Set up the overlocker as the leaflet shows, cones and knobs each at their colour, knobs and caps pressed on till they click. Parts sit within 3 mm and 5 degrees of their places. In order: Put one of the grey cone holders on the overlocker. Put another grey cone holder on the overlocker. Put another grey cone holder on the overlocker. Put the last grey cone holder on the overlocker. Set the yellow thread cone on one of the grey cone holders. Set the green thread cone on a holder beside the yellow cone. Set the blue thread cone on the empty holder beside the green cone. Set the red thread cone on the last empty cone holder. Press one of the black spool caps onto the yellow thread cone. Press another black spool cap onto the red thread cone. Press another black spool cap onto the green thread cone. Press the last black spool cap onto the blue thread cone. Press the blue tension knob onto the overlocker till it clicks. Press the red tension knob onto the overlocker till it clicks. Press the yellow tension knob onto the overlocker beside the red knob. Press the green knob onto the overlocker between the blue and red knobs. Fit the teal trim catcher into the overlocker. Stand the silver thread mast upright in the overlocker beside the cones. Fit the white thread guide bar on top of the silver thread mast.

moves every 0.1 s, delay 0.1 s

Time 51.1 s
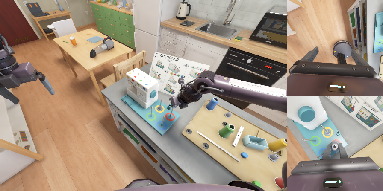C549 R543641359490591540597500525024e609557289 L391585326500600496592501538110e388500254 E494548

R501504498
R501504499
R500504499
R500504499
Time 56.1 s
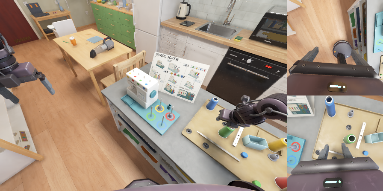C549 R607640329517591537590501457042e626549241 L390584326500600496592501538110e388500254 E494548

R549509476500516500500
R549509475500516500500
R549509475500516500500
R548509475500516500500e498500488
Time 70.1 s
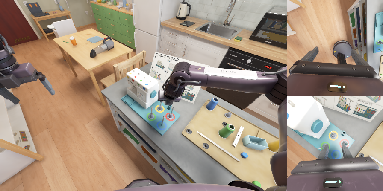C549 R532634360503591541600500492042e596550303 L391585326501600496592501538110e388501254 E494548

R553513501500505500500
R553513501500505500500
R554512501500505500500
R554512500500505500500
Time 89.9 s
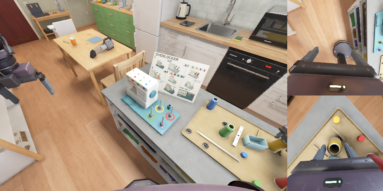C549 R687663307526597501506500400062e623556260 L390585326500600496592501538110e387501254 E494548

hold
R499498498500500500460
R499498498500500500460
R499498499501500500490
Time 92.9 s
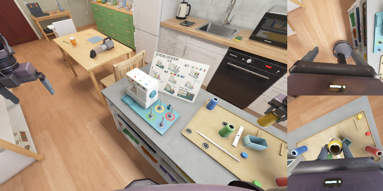C549 R658628330523597512546500411045e625551251 L390585326500600496592501538110e387501254 E494548

R455494529501483500500
R454493528501483500500e496496520 Le501501503
R454493527500482500500
R452491527500482500500
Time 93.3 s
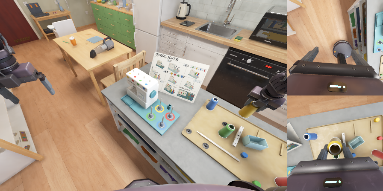C549 R639626344520597517567500426045e624550258 L390584326500600496592501538110e387501254 E494548

R451494523500482500500
R452494522500482500500
R451494521500483501500
R450494520500483501500
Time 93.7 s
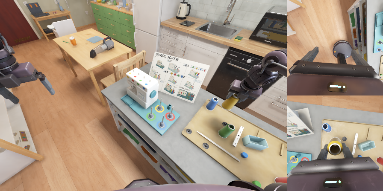C549 R618623355514597522585499448045e621548268 L390584326500600496592501538110e387501254 E494548

R450493518500482500500
R449493516501482500500
R448494514501483500500e485494525
R448494512500483500500e483492526
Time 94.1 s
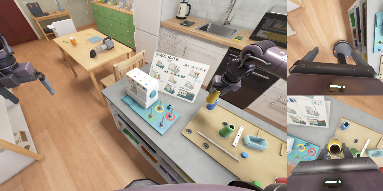C549 R596621364507597525596500473045e616547278 L390584326500600496592501538110e387501254 E494548

R448493510500483500500
R448494508500483500500
R448494507500483500500
R447493506500483500500
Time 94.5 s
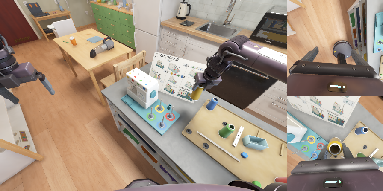C549 R573619370501597526600499499045e609545289 L390585326500600496592501538110e387501253 E494548

R447494506500483501500
R447494506500483501500
R447495506501483500500e470489523
R448498505501483500500e467486522
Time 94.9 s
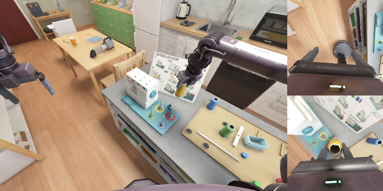C549 R549616373494597525597500525045e600543299 L391585326500600496592501538110e387501253 E494548

R454508505500485500500e469497520
R462519504500487500500e471505518
R478523502500492500500e482509511
R493520500
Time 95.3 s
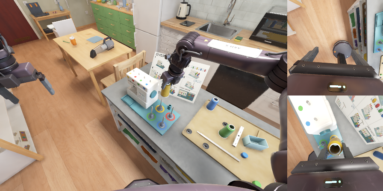C549 R528620376489597523588499547045e587541307 L391585326500600496592501538110e388501253 E494548

R501511499501500501500
R502502498
hold
hold
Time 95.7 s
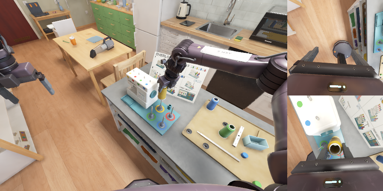C549 R526626376488597523587499549045e586543308 L391584326500600496592501538110e387501253 E494548

hold
hold
R502500499
hold
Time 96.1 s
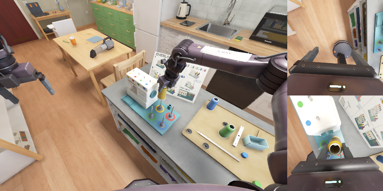C549 R526626376488597523587499549045e586543308 L391585326501600496592501538110e388501253 E494548

R502500498
hold
hold
hold
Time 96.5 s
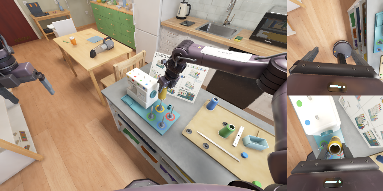C549 R527626376488597523587499549045e586544308 L391584326500600496592501538110e388501253 E494548

R501509498
R501520496
R501530496
R501535498
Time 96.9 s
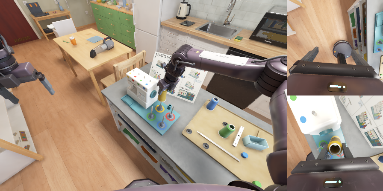C549 R527632376488597523587499549045e586546308 L391584326501600496592501538110e388501253 E494548

R501536499
R501534499
R501527498
R501520499
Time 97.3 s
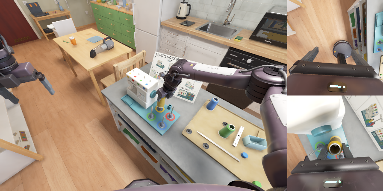C549 R527649375488597523587499549045e584553309 L391584326500600496592501538110e388501253 E494548

R501516499
R500515499
R501512498
R501508499500500500513
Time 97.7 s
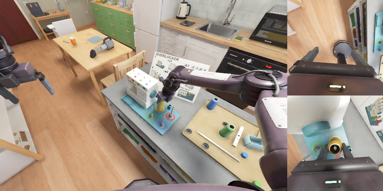C549 R527656375488597523587499549045e582558310 L391584326501600496592501538110e388501253 E494548

R501504499
hold
hold
hold
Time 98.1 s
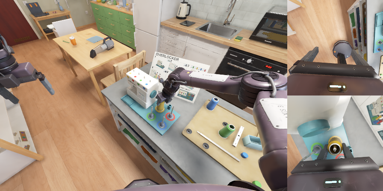C549 R527658375488597523587499549053e582559310 L391584326501600496592501538110e388501253 E494548

hold
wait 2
R501488498
R501476498
R501467499
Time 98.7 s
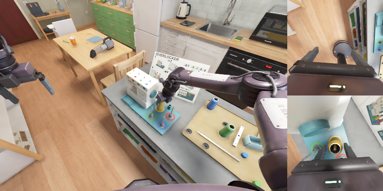C549 R527656375488597523587499549058e582558309 L391584326501600496592501538110e388501253 E494548

R503465496500501500504e505482499
R515472484500506500500e518484492
R530484471499513500500
R538494463499516501500
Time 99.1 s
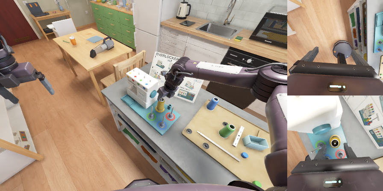C549 R530642372489597524589499546058e589551307 L391584326501600496592501538110e388501253 E494548

R540500461500517501500
R541503461500517500500
R541504463499517500500
R542504465499517500500
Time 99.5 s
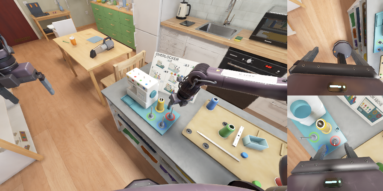C549 R546642356494596526598500521062e605551294 L390584326501600496592501538110e387501253 E494548

R544504467500518499500
R546504470500518499500
R548504473500518500500
R550504476500518500500
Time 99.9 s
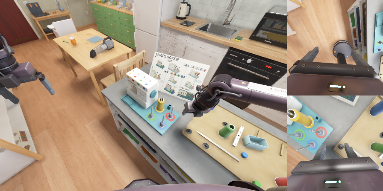C549 R566643342502597526600500494062e617552277 L391584326501600496592501538110e388501254 E494548

R552503480500518500500
R553503484499518500500
R554503488499517500500
R553503491500517500500
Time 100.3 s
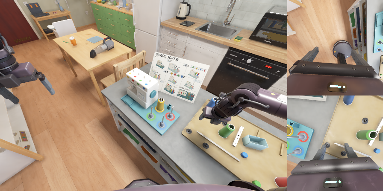C549 R589645333509597524594500466062e624552260 L390584326500600496592501538110e387501254 E494548

R553503492500517500500
R552504493500516500500
R548505493500515499500
R536507494500511499500
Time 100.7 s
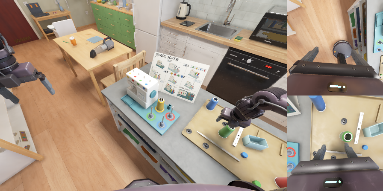C549 R612647330514597521583500444062e626552250 L390584326500600496592501538110e387501254 E494548

R522507496500507500500
R510504498500504500500
hold
R499499499
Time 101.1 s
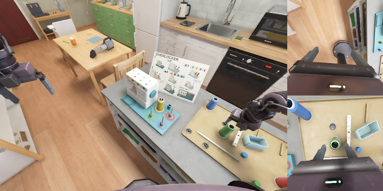C549 R624650328517597519575500434062e626552248 L390584326500600496592501538110e387501254 E494548

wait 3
R499499499
R498499499
hold
hold
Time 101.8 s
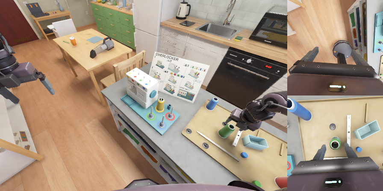C549 R624650328517597519575500434062e626552248 L390584326500600496592501538110e387501254 E494548

hold
R500507499
R500515499501500499500
R500521499
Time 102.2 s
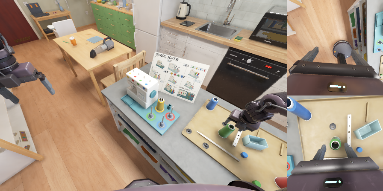C549 R624653328517597519575500434062e626552249 L390584326500600496592501538110e387501254 E494548

R500523499
R500519498
R500512499
R499505499
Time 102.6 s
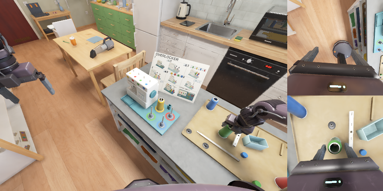C549 R624662328518597519575500433062e625553253 L390584326500600496592501538110e387501254 E494548

R499501498
hold
R499499499500500500460
R499499499500500500460
R500499500500500500460
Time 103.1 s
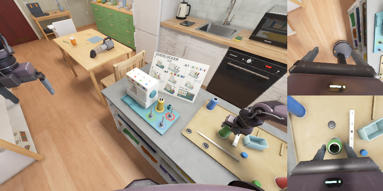C549 R624663328518597519575500434062e625553254 L390584326500600496592501538110e387501254 E494548

hold
R499499499500500500460
R500499498500500500460
R500499498500500500490
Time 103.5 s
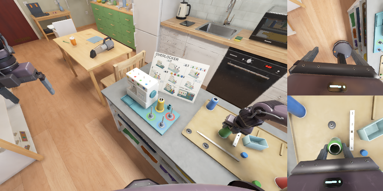C549 R624663328517597519575500434046e625553254 L390584326500600496592501538110e387501254 E494548

R499499499500500500490
R499499499500500500490
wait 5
R499488499
R498476500500499500500
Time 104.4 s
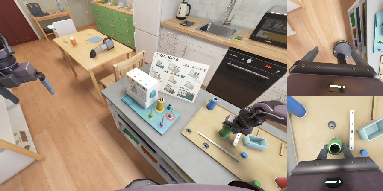C549 R624662328517597519575500434046e625553254 L390584326500600496592501538110e387501254 E494548

R493465501500497500500
R487457502500496500500
R477457505500492500500
R467464508500488500500
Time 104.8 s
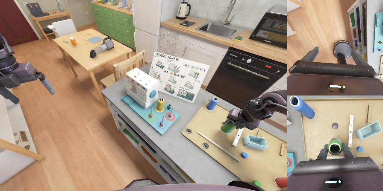C549 R620646329516597520578500438046e626552249 L390584326500600496592501538110e387501254 E494548

R459474511500485500500
R454482513500483500500
R451486513500482500500
R451488512500482500500
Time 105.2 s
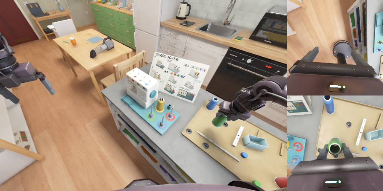C549 R601636335511597523591500458046e625551252 L390584327500600496592501538110e387501254 E494548

R452488512500482500500
R452487511500482500500
R452487511500482500500e490497532 Le501500502
R452488512500482500500
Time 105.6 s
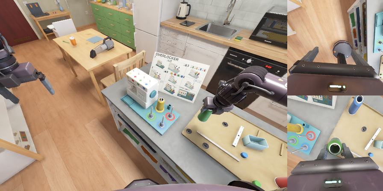C549 R580631340504597525599500485046e623552264 L390584326500600496592501538110e387501254 E494548

R453488512500482500500
R452488511500482501500
R452487511501483501500
R453487511501483500500
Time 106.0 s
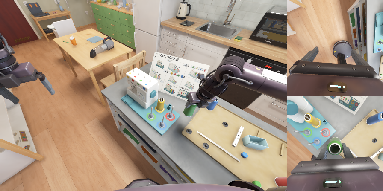C549 R559626346497597525599500513046e617551278 L390584326500600496592501538110e388501254 E494548

R453488511500482500500e475489533
R453488511500482500500e474484531
R453488511500482500500e471487530
R452488510500482501500e468486528
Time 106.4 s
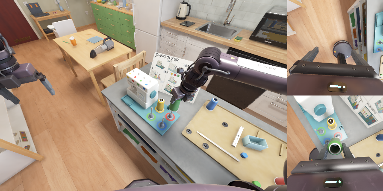C549 R538621352490597524592500539046e607547292 L391585326500600496592501538110e387501254 E494548

R453488510500482501500e466485526
R455491510501483500500e465489524
R458503509501484500500
R465515508500486500500
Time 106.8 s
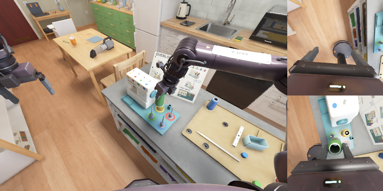C549 R517617357484597520578500563046e593541304 L391584326500600496592501538110e388501253 E494548

R480520505500492501500
R494518501
R501511499
R502503498501500500500
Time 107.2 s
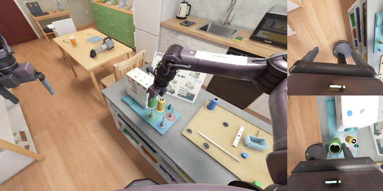C549 R509626359482597518571500570046e585544308 L391585326501600496592501538110e388501253 E494548

hold
hold
hold
hold
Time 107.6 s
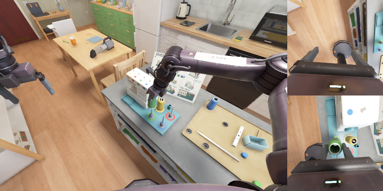C549 R509626359482596519571500570046e584544309 L391585326501600496592501538110e388501253 E494548

R503499499
hold
R502499499
hold
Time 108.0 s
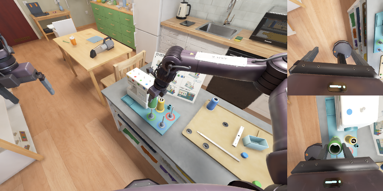C549 R510626359482597519571500570046e585544309 L391584326501600496592501538110e388501253 E494548

R501499499
hold
R501505499
R502514498
R502525498
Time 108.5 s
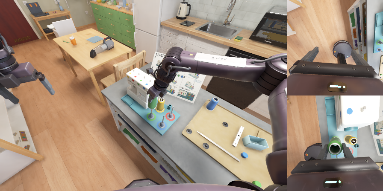C549 R510628359482597519571500570046e585545309 L391585326501600496592501538110e388501253 E494548

R501533498
R501537498
R501536499
R501530499
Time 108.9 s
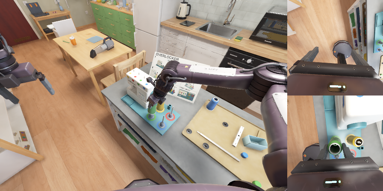C549 R510643359482597519571500570046e584552309 L391585326501600496592501538110e388501253 E494548

R501524498
R501518498
R501516499
R501514499
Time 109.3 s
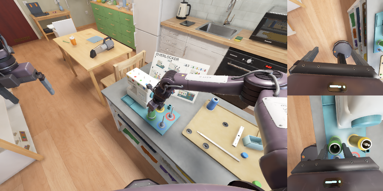C549 R510654359482597519571500570046e582557310 L391584326501600496592501538110e388501253 E494548

R501511499
R501506499500500500512e495500502
hold
hold
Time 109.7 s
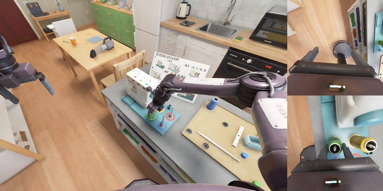C549 R510658359482597519571500570046e581560310 L391585326500600496592501538110e388501253 E494548

hold
hold
hold
hold
hold
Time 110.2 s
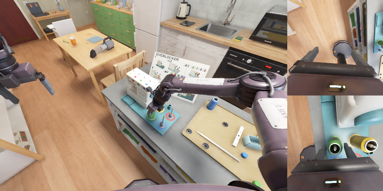C549 R510658359482597519571500570058e581559310 L391585326501600496592501538110e388501253 E494548

R501488499
R501477499
R500469500
R502465499500500500504
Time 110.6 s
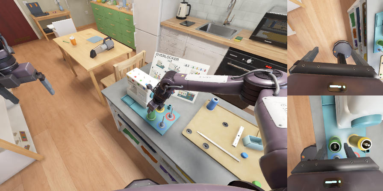C549 R510652358482597519571500570058e582557310 L391585326501600496592501538110e388501253 E494548

R511461501499503500500
R521462503499506500500
R536475506500511500500
R548491509500515500500
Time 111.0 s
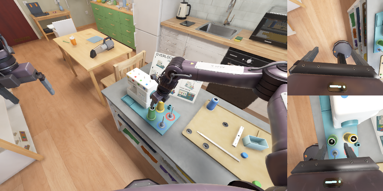C549 R517636360483597520576500565062e587550308 L391585326501600496592501538110e388501253 E494548

R553502510500517500500
R554506511500517500500
R553507510500516500500
R553507509500517500500e516501486 Le502500503
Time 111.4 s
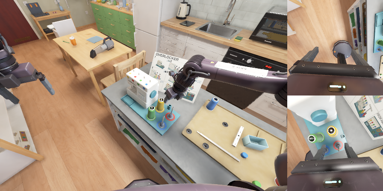C549 R539637365488597523590500544062e598550300 L391585326501600496592501538110e387501253 E494548

R553507509500517500500e514500487
R552506510500516500500
R552506509500516500500
R552506509500517500500
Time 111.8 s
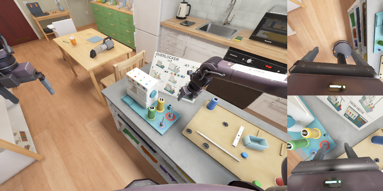C549 R563640369494597525598501520062e606550294 L391584326501600496592501538110e388501253 E494548

R553507510500517500500
R552506510500517499500
R552506509500517499500
R551506508501516500500
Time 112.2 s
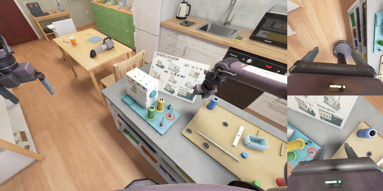C549 R586643374501597525600500494062e609552290 L390584326500600496592501538110e387501253 E494548

R552506508501516500500
R552506509500516499500e492503508
R549507509500516500500e488503513
R544507508500514500500
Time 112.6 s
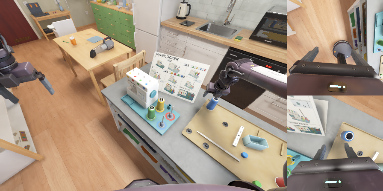C549 R609646378507597524595500469062e608553290 L390584326500600496592501538110e387500254 E494548

R533509505500511499500
R520509502501507499500
R509504500
hold
